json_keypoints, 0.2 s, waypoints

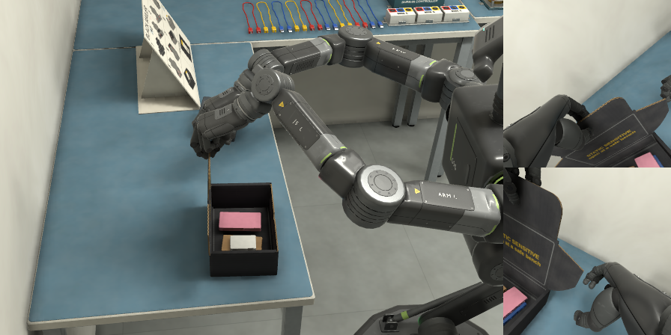R 654 -199 157, 16 29 -94, 97 12 20, 50, tips 15 14 124, 23 79 125, 6 79 125, -10 40 66, -21 39 59. L 663 -5 270, 15 0 -99, -99 -1 -15, 0, tips 15 -43 123, 25 -54 125, 6 -55 123, -10 -44 56, -22 -42 51. Base. Camera 630 1132 1175, -4 -77 -64, -100 4 1
{"right": {"points": [635.0, -233.5, 270.5, 620.2, -203.5, 150.1, 688.0, -194.8, 164.1], "thumb": [15.0, 14.4, 124.4], "index": [23.4, 79.4, 125.3], "middle": [6.0, 78.9, 124.8], "ring": [-9.5, 40.2, 65.6], "little": [-21.3, 39.3, 59.4]}, "left": {"points": [644.4, -5.2, 388.2, 652.7, -5.0, 268.1, 672.5, -4.8, 271.1], "thumb": [15.1, -42.9, 122.9], "index": [24.7, -54.3, 124.7], "middle": [5.5, -54.8, 123.3], "ring": [-9.9, -43.6, 55.6], "little": [-22.1, -42.1, 50.9]}, "base": [0.0, 0.0, 0.000]}

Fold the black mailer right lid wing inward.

{"right": {"points": [581.6, -203.7, 258.6, 582.3, -170.6, 138.1, 648.4, -164.9, 160.3], "thumb": [15.0, 14.0, 124.6], "index": [23.4, 79.3, 126.0], "middle": [6.0, 78.9, 124.5], "ring": [-9.7, 40.1, 65.5], "little": [-21.4, 39.3, 58.9]}, "left": {"points": [646.1, -6.2, 376.8, 652.2, -5.7, 256.5, 673.2, -5.6, 259.5], "thumb": [20.1, -73.7, 105.7], "index": [20.3, -38.6, 117.0], "middle": [5.1, -42.2, 116.8], "ring": [-9.9, -43.5, 55.4], "little": [-21.7, -42.2, 50.8]}, "base": [-0.2, 0.2, 0.000]}
